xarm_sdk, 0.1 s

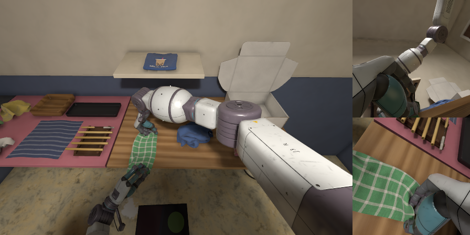R 773 138 815, 0 -52 -85, 27 82 -50, 24, tips 21 36 153, 30 81 155, 6 80 154. L 533 151 805, 73 -67 -12, -8 9 -99, 24, tips 21 -36 153, 30 -80 155, 6 -81 155. Base. Head 0 43. Camera 164 0 1504, 73 0 -68, 0 -100 0
right.set_servo_cartesian([773.0, 137.5, 814.6, -149.4, 8.1, 166.8])
right.set_gripper_position(174)
right.move_thumb(21.0, 35.7, 152.9)
right.move_index(30.1, 80.5, 154.7)
right.move_middle(5.7, 80.5, 154.1)
left.set_servo_cartesian([532.5, 150.6, 804.5, -97.1, 0.7, -132.5])
left.set_gripper_position(175)
left.move_thumb(21.5, -35.7, 153.2)
left.move_index(29.5, -80.5, 154.8)
left.move_middle(6.2, -80.8, 154.5)
base.move(0.0, 0.0, 0.0)
head.move(0.0, 43.1)

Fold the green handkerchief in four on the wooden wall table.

right.set_servo_cartesian([773.0, 137.5, 816.6, -149.3, 8.1, 166.8])
right.move_thumb(21.0, 35.9, 152.9)
right.move_index(30.2, 80.4, 154.7)
right.move_middle(5.8, 81.0, 154.8)
left.set_gripper_position(172)
left.move_thumb(21.5, -36.0, 153.2)
left.move_index(29.5, -80.3, 154.9)
left.move_middle(6.2, -80.7, 154.6)
base.move(-0.2, 0.0, 0.0)
head.move(-0.2, 43.1)
